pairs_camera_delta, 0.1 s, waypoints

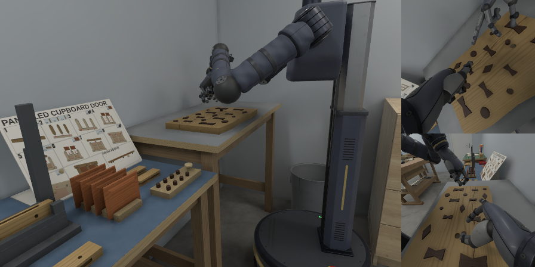R 101 -191 1396, 50 84 -24, -69 22 -69, 73, tips 15 24 125, 15 70 126, 4 154 102, -9 40 66, -21 39 60. L 67 -152 1174, 27 96 9, 74 -14 -66, 0, tips 65 -96 79, 20 -42 64, 5 -84 111, -10 -38 59, -24 -37 55. Base. Camera 1133, -5 -96 -27

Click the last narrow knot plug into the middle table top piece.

R: position x=+0 y=+0 z=-1 grip=-1 thumb thumb_x=+0 thumb_y=+0 thumb_z=+0 index index_x=+1 index_y=+0 index_z=+0 middle middle_x=+0 middle_y=+0 middle_z=+0 little little_x=+0 little_y=+0 little_z=+0 | L: position x=+30 y=+6 z=+64 rotation rx=+0.0 ry=+1.7 rz=+0.3 thumb thumb_x=+0 thumb_y=+0 thumb_z=+0 index index_x=+0 index_y=+1 index_z=+0 middle middle_x=+0 middle_y=+0 middle_z=+0 ring ring_x=+0 ring_y=+1 ring_z=+1 little little_x=+0 little_y=+0 little_z=+0 | base forward=+0 left=+0 turn_left=-0.1
